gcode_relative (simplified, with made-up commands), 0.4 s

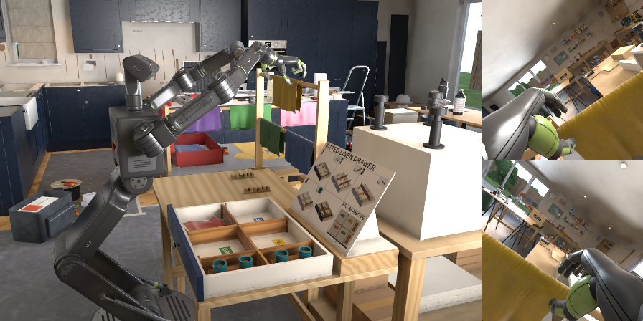R 699 -85 547, 50 -3 -87, 86 -6 50, 46, tips 15 16 124, 24 77 125, 6 77 125, -10 40 66, -21 39 60. L 717 149 547, 50 -3 -86, -86 6 -50, 46, tips 15 -16 124, 23 -77 125, 6 -77 125, -10 -40 66, -22 -39 59. Base. Camera -221 -1701 717, 37 89 -28, 93 -38 0

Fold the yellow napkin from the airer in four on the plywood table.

T1 G91 G1 X4.6 Y-0.2 Z-7.0 A0.0 B0.0 C0.0 S45.6
T2 G91 G1 X3.9 Y-0.2 Z-7.5 A0.0 B0.0 C0.0 S45.9
